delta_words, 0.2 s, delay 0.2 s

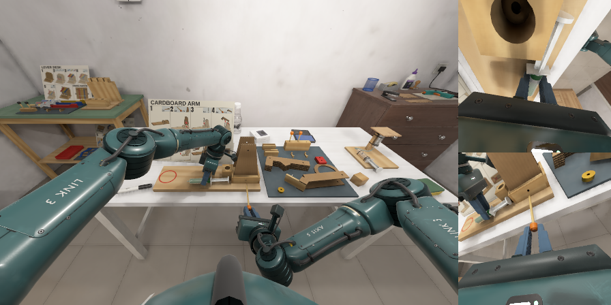R 69 477 286, -11 48 87, 97 25 -2, 14. L -102 480 428, -35 91 -20, 1 -21 -98, 20. Base. Head 0 38. Camera 516, 0 62 79, 100 0 0

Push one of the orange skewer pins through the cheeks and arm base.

R left 4 down 2 away 11 tipaway 0 close 14 L down 12 near 2 tipaway 0 close 19 B500500500
